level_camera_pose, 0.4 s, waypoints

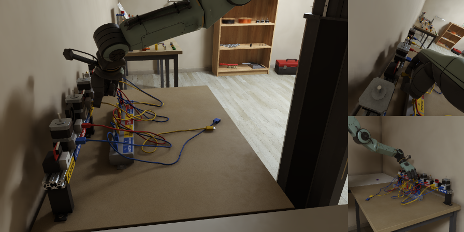R -241 335 788, -28 96 1, -7 -3 100, 0, tips 22 43 128, 24 69 132, 8 54 76, -14 52 68. Base. Camera 434, 0 43 90, 100 1 0
R440584447472596501493497600000t500500500i500500500m500500500r500500500 B500500500

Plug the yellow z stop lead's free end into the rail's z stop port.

R438584446472596501493497600000t505522487i505478485r500499500
